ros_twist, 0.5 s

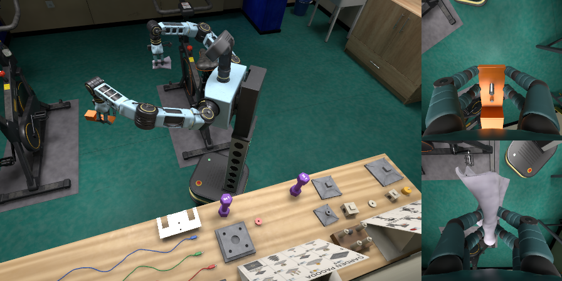R 513 -144 282, 0 0 -100, -60 80 0, 6, tips 17 -11 130, 19 11 130, -19 9 131, -19 -13 131. L 571 333 223, 0 -1 -100, -15 99 -1, 38, tips 19 27 130, 19 -28 131, -19 -27 131, -19 28 131. Base. Camera -208 1023 1206, 18 -60 -78, -94 -34 4

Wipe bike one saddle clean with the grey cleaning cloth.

right_twist: {linear: {x: 0.000, y: 0.001, z: 0.000}, angular: {x: 0.00, y: 0.00, z: 0.00}}
right_gripper: {position: 0.000}
right_thumb: {thumb_x: 0.000, thumb_y: 0.000, thumb_z: 0.000}
right_index: {index_x: 0.000, index_y: 0.000, index_z: 0.000}
right_middle: {middle_x: 0.000, middle_y: 0.000, middle_z: 0.000}
right_ring: {ring_x: 0.000, ring_y: 0.000, ring_z: 0.000}
left_twist: {linear: {x: 0.000, y: 0.001, z: 0.000}, angular: {x: 0.00, y: 0.00, z: 0.00}}
left_gripper: {position: 0.024}
left_thumb: {thumb_x: 0.000, thumb_y: 0.002, thumb_z: 0.002}
left_index: {index_x: 0.000, index_y: 0.000, index_z: 0.000}
left_middle: {middle_x: 0.000, middle_y: 0.000, middle_z: 0.000}
left_ring: {ring_x: 0.000, ring_y: 0.000, ring_z: 0.000}
cmd_vel: {linear: {x: 0.018, y: -0.035}, angular: {z: -0.566}}
